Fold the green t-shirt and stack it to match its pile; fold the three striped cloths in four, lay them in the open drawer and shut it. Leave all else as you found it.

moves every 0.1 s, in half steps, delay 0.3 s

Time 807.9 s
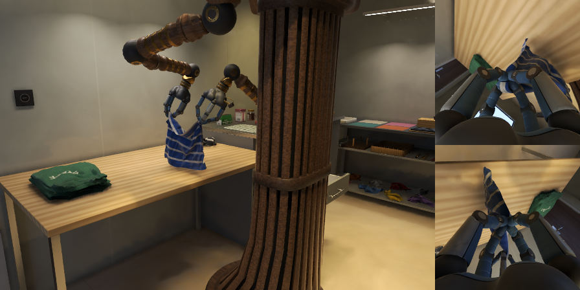C514 R481561633447585494415447501001t500489673i510500672m498509672r490498672e601562652 L433560680454588487565544562001t500511675i509501673m501490674r490503674e409479604

hold
hold
hold
hold
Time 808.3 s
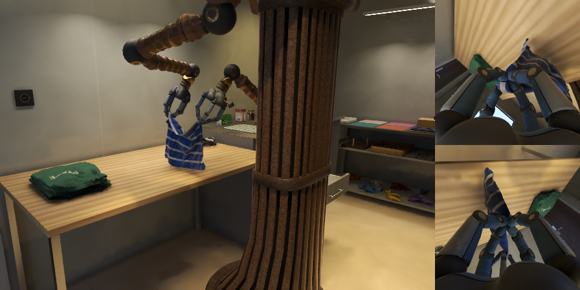C514 R481561633447585494415447501001t500489673i510500672m498509672r490498672e601562652 L433560680454588487565544562001t500511675i509501673m501490674r490503674e409479604

hold
hold
hold
hold
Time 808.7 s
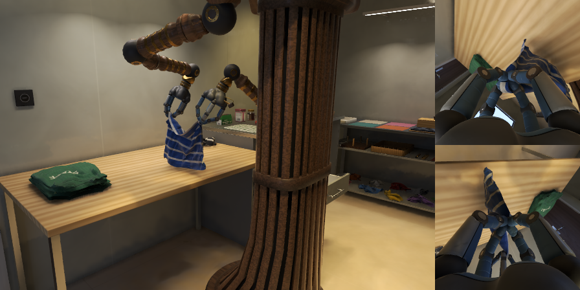C514 R481561633447585494415447501001t500489673i510500672m498509672r490498672e601562652 L433560680454588487565544562001t500511675i509501673m501490674r490503674e409479604

hold
hold
hold
hold
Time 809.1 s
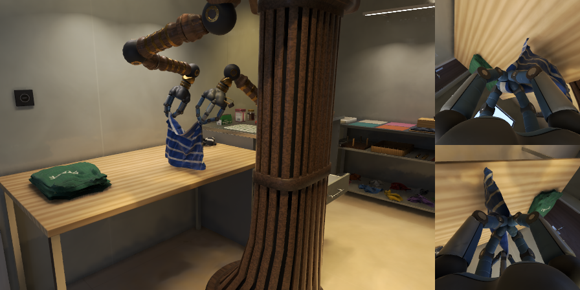C514 R481561633447585494415447501001t500489673i510500672m498509672r490498672e601562652 L433560680454588487565544562001t500511675i509501673m501490674r490503674e409479604

hold
hold
hold
hold
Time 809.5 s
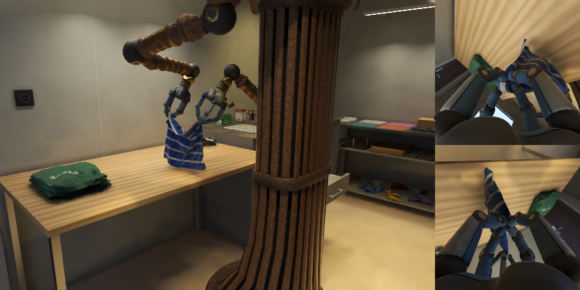C514 R481561633447585494415447501001t500489673i510500672m498509672r490498672e601562652 L433560680454588487565544562001t500511675i509501673m501490674r490503674e409479604

hold
hold
hold
hold
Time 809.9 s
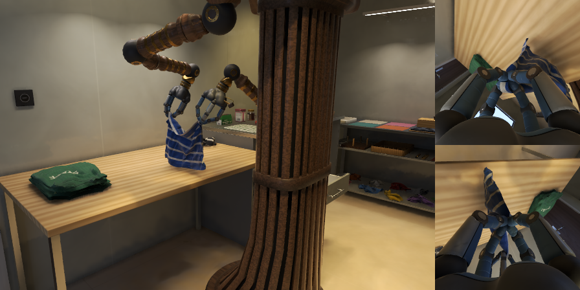C514 R481561633447585494415447501001t500489673i510500672m498509672r490498672e601562652 L433560680454588487565544562001t500511675i509501673m501490674r490503674e409479604

hold
hold
R520506489495498494500 L516506494495504497500
R539514483491496489500 L531514490490510490500
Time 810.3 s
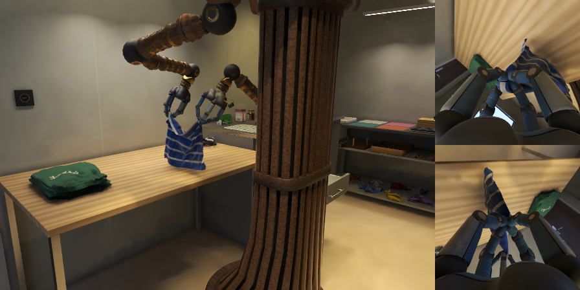C514 R481561633447585494415447501001t500489673i510500672m498509672r490498672e601562652 L433560680454588487565544562001t500511675i509501673m501490674r490503674e409479604

R546518481490496486500 L537518489488512489500
R539518479489496485500 L531518488490512490500
R519528474491498481500 L511526481490514486500e495510489
R496538468494498481500 L491536471491514481500e485512470
